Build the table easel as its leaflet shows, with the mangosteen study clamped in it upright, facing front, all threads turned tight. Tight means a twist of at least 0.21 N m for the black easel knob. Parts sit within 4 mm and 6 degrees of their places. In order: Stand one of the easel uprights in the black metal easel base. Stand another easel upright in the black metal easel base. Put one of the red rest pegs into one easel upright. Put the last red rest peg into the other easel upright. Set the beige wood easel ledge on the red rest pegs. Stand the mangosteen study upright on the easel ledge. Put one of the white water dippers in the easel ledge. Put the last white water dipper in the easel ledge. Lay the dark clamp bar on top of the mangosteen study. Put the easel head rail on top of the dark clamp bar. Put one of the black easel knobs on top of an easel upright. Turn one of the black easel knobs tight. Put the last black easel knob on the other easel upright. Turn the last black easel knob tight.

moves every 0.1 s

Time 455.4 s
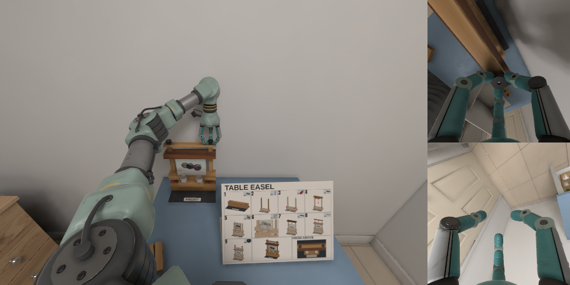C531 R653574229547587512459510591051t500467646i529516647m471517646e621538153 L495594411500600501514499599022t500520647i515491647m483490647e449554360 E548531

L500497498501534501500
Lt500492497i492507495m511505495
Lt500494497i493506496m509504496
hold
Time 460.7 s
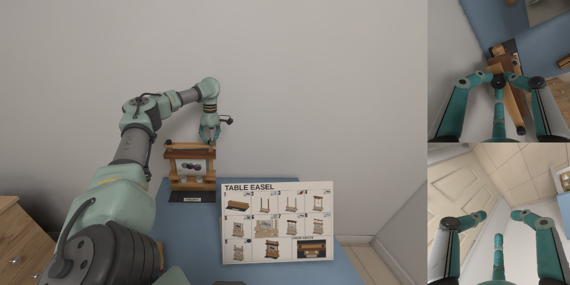C531 R653574229547587511459510591051t500467646i529516647m471517646e621538153 L495594411500600501509501400023t500519646i516489646m483491646e448542359 E548531

L499498498501551501500
L500498499500551500500
L500498499500542500500
L500498499500526500500
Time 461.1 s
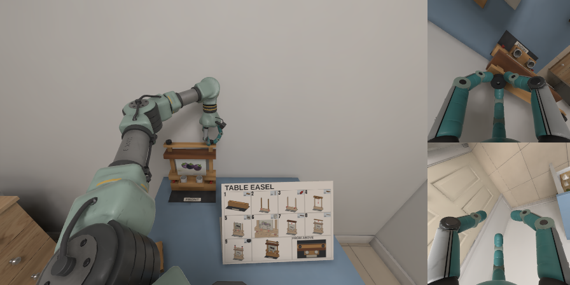C531 R653574229547587512459510591051t500467646i529516647m471517646e621538153 L495594411500600501455501410023t500519646i516490646m483491646e447543359 E548531

hold
Li494506497m509502497
hold
hold
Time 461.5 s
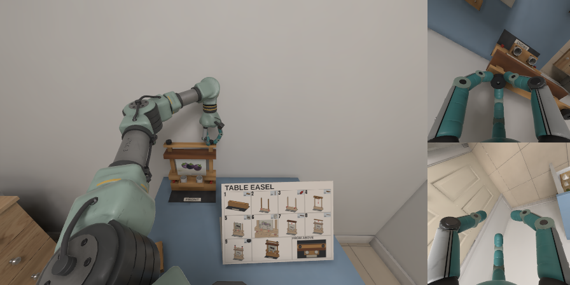C531 R653574229547587512459510591051t500467646i529516647m471517646e621538153 L495594411500600501451501413023t500519646i517490646m483490647e447544359 E548531

hold
hold
L500499499
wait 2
Lt500490496i488507494m513505494
L500499498500502500500t500485493i482510490m518508490
L500499498500510500500i482511489m519508489
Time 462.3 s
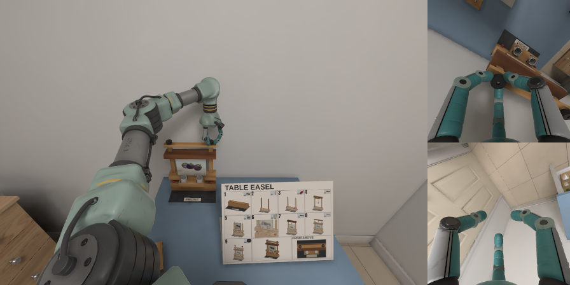C531 R653574229547587512459510591051t500467646i529516647m471517646e621538153 L495594411500600501450501413022t500518646i516490646m484490646e448544359 E548531

L500498499500519500500i482511489
L500498499500525500500t500484492i480513488m521509488
L500498499500528501500t500482490i477514485m523511486
L500498498501529501500t500483491i479513487m522509487
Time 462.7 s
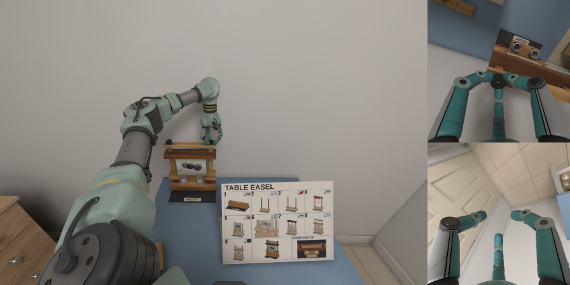C531 R653574229547587511459510591051t500467646i529516647m471517646e621538153 L495594411500600501430501428021t500517646i516490646m484491646e448545359 E548531

L500498498501529500500t500482490i477514485m523510486
L500498498500528500500t500480489i475515483m526512484
L500498498500528500500
L500498499500529501500m526511484
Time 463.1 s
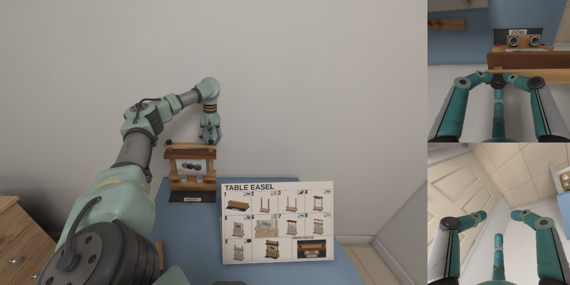C531 R653574229547587511459510591051t500467646i529516647m471517646e621538153 L495594411500600501411501455020t500517646i516490646m484491646e448546359 E548531

L500498499500529500500i475516483
L500498499500529500500
L500498498500528500500
L500498498501528501500
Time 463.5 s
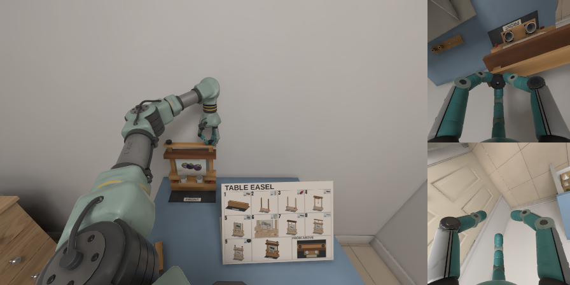C531 R653574229547587512459510591051t500467646i529516647m471517646e621538153 L495594411500600501401501488020t500517646i516490646m484491646e448548360 E548531

L500498498501528501500
L500498498500529501500
L500498499500529500500
L500498499500528500500
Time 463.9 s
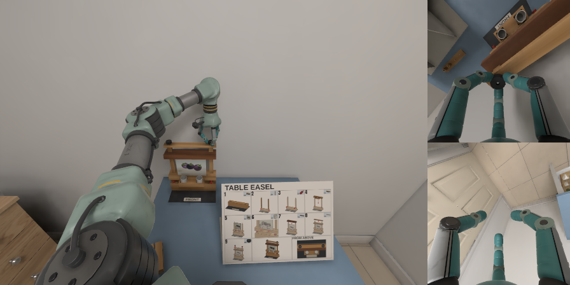C531 R653574229547587512459510591051t500467646i529516647m471517646e621538153 L496594411500600501402500522020t500517646i516490646m484491646e448549360 E548531

L500498499500528500500e503500500
L500498498500528500500
L500498498500529500500
L499498498501529501500m526510484
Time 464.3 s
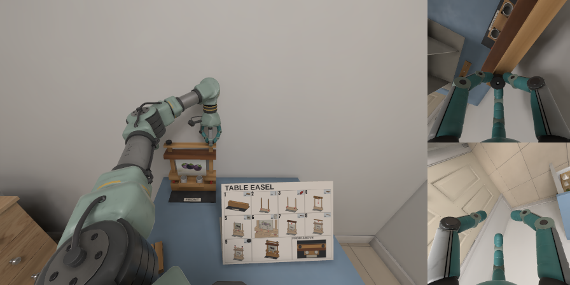C531 R653574229547587512459510591051t500467646i529516647m471517646e621538153 L496594411501600501415500553020t500517646i516489646m484491646e448550360 E548531

L499498499501529501500
L499498499500529501500
L500498498500529500500m527509484
L500498498500529500500
